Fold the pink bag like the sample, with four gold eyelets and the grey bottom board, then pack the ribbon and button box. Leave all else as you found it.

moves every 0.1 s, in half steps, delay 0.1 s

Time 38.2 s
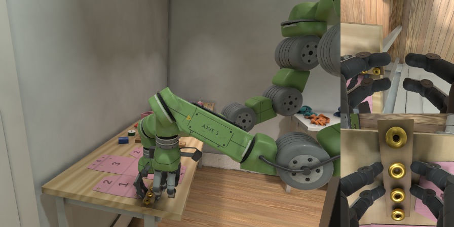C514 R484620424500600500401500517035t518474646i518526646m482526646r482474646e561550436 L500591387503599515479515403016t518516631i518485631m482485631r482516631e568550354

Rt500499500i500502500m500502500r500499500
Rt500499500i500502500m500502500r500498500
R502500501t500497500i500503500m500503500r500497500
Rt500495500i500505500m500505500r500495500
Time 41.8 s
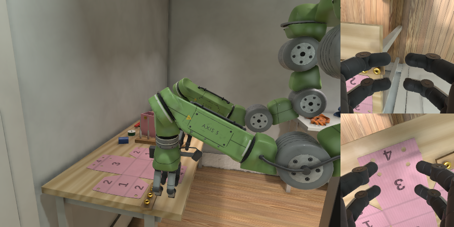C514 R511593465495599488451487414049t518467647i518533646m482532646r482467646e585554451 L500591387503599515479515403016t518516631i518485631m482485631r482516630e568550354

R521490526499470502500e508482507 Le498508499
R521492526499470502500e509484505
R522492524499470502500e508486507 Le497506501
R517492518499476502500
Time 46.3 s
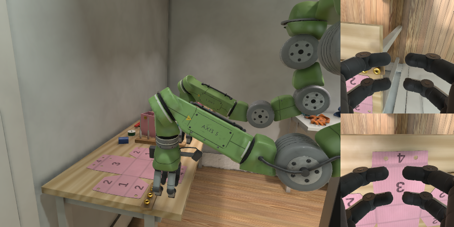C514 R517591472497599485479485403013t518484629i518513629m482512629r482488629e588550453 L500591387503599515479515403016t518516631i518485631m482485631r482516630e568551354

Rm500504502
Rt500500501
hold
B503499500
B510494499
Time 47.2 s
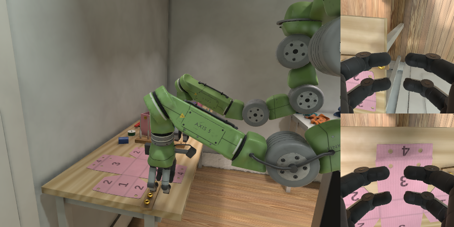C514 R512590478496599486479485403016t518484631i518516630m482516631r482485631e582550460 L494590393503599515479516404016t518516631i518485631m482485631r482516630e561551361

B552470494
B553470494
B552471495
B547473495
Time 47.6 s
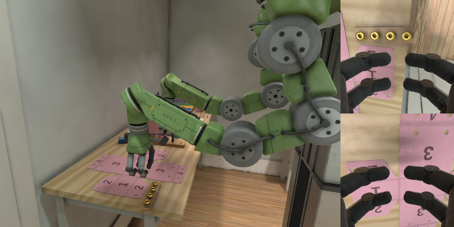C514 R497591497497599485477484404016t518484631i518516630m482516631r482485631e565550478 L478591412504599515477515404016t518516631i518485631m482485631r482516630e543551380

B540477496
B531482496
B521488498
B510494499
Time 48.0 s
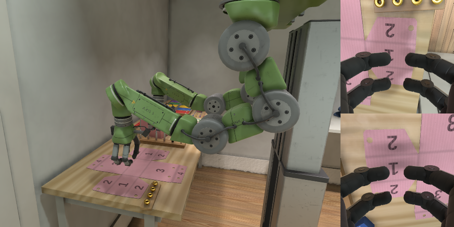C514 R483591514496599485476484404016t518484631i518516630m482516631r482485631e553550493 L463591430504599514476515404016t518516631i518485631m482485631r482516630e529551395

hold
hold
hold
hold
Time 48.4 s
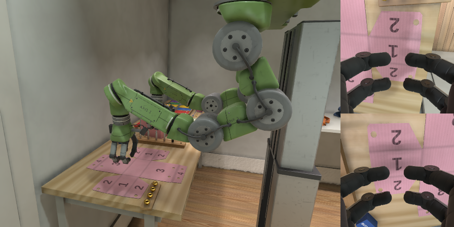C514 R481591517496599485476485404016t518484631i518516630m482516631r482485631e551550495 L461591433504599515476515404016t518516631i518485631m482485631r482516630e528551397

hold
hold
R502498501
hold
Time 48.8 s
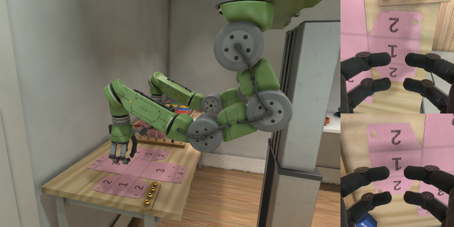C514 R481591517496599485476485404016t518484631i518516630m482516631r482485631e550550495 L460591433504599515476515404016t518516631i518485631m482485631r482516630e527551397

hold
hold
R499520510 L492522493
R494546525498500499500e492516510 L482548485503500499500e494514500
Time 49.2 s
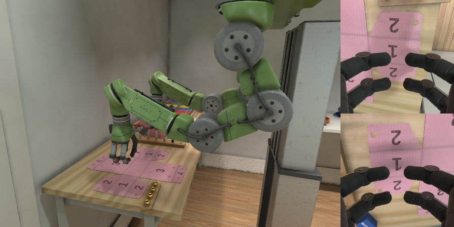C514 R481591517496599485476485404016t518484631i518516630m482516631r482485631e551550495 L460591433504599515476515404016t518516631i518485631m482485631r482516630e527551397

R489572539496500501500 L473572479
R489586547 L469588473504500499500
R491590547497500501500 L470590471
R493584542 L473584472504500501500
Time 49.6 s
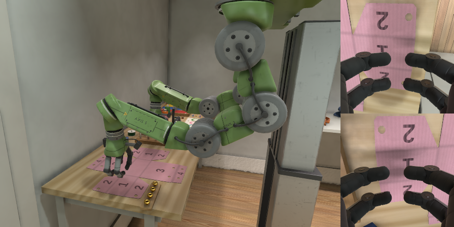C514 R479605524497598483476482405016t518484631i518516630m482516631r482485631e548555499 L455605429505598517476517405016t518516631i518485631m482485631r482516630e525556396

R495568528499502504500e492514510 L482568484e491538497
R496552511 L492552493
R500538500 L499538502
R500528494 L503528505
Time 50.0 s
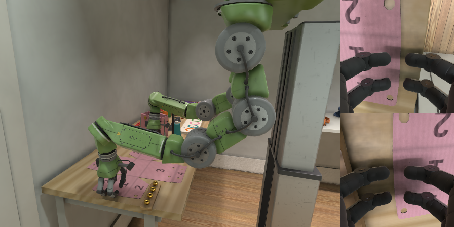C514 R477620531496598481475480405016t518484631i518516630m482516631r482485631e546559502 L450620426505598518476519405016t518516631i518485631m482485631r482516630e522563396

R499516489 L506516508
R498504487 L505504510
R499500485 L506502513
R498500487 L504500512
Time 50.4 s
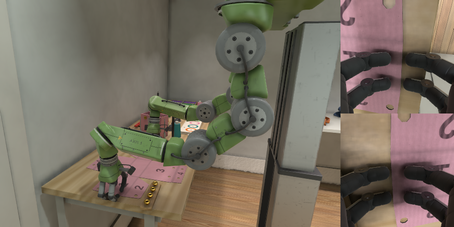C514 R477624529495598481475481405016t518484631i518516630m482516631r482485631e546561501 L451624427505598518476519405016t518516631i518485631m482485631r482516630e523564396

R499500491 L504500508
R500500494 Lt500499500
L503502505t500498500r500498500
Rt500502499r500502499
Rt500503499 Lt500497500r500497500
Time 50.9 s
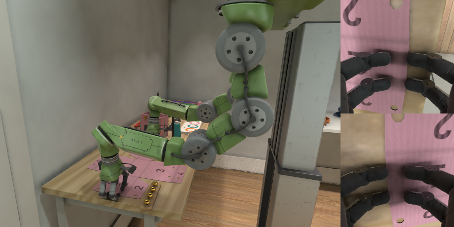C514 R476624528495598482475481405018t518482631i518516630m482516631r482482631e546561500 L451624428505598518476518405018t518518631i518485631m482485631r482518631e523563397

R500494494r500503499 L502496507t500496499
R499486491 L503490509r500496499
R497472491501498498500t500504498r500504498 L503476511
R498460487503498499500t500506498 L504460512t500494498r500495498
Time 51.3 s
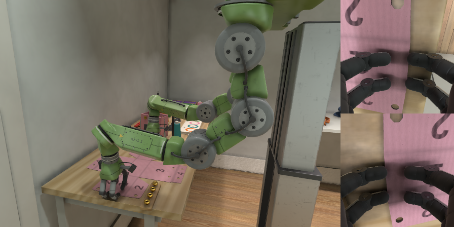C514 R476622527495598482476481405019t518481632i518516630m482516631r482481632e546560500 L451623429505598518476518405019t518519632i518485631m482485631r482519632e522563397

R497452482503500499500t500507497r500506497 L506452515499500502500t500493497r500494497
R497450478503500499500r500507497 L507450517497500501500r500493497
R496454473503500499500t500508497r500508497 L507450523497500501500t500492496
R496456469502500501500t500505498i500499500m500499500r500505498 L508452528496500501500r500492497
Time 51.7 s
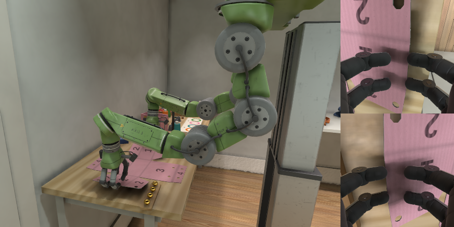C514 R476611525497599485476485404018t518481631i518516630m482516631r482481631e546557499 L452612431504599516476516404018t518518632i518485631m482485631r482518631e522560397

R494460466504500499500t500505498i500495498m500495498r500506498 L508456532496500501500t500492496
R492464461505500497500t500504498r500505498 L509460537496500501500t500493497
R490468459505500497500 L512464540494500500500
R491470457505500497500m500498499 L511468542494500500500
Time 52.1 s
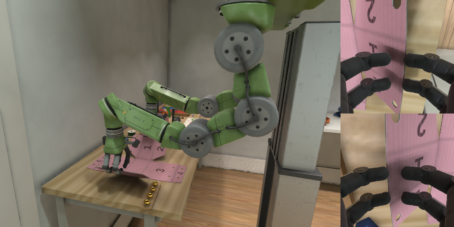C514 R474602520497599490476490404012t518484629i518512629m482512629r482484629e546553497 L453602436502599511475511404014t518514629i518485631m482485631r482514629e521556400

R491474457505500497500t500502500 L513472544494500500500t500497500
R490476454t500501501 L514474547496500501500t500499502r500499502
R490480453503500499500r500501501 L513478549496500499500r500501502
R490482453t500501502i500501501m500502501r500502501 L513480549498500499500t500501503r500502503
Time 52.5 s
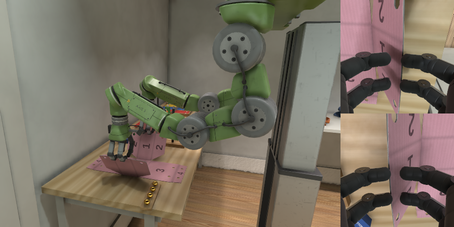C514 R472595512498600494476494403009t518486628i518511629m482511628r482486628e545550494 L455595444501600507475507403011t518511628i518485631m482485631r482511628e520552403

R491486451i500502501r500501501 L513484549t500502503r500503503
R489488450t500499502m500503501r500500501 L513488549t500503503r500504503
R489492450496500499500i500502501 L513492549503500499500t500504504r500505504
R490494453496500501500 L512494546t500504503
